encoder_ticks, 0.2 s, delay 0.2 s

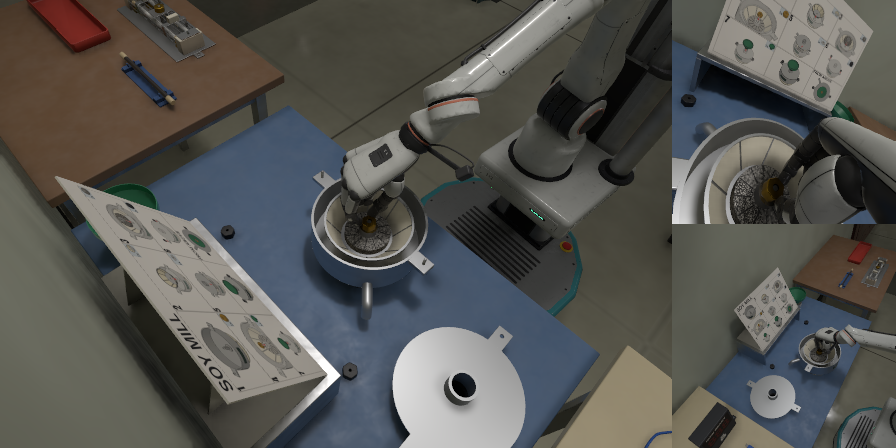R joints 7 2 116 -26 31 20, 624 -79 126, 0 0 -100, 94 -34 0, 1, tips 13 53 174, 22 87 177, 10 63 99, -14 59 88, -31 58 80. Torso joints 344. Base. Camera 1032 285 888, -37 -42 -83, -78 62 4
2125,2072,3368,1747,2397,2271,1,13,53,174,22,87,177,10,63,99,-14,59,88,-31,58,80,344,0,0,2048

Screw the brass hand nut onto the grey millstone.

2120,2071,3367,1744,2402,2278,16,21,41,176,22,94,178,10,63,98,-14,59,88,-30,58,80,344,0,0,2049
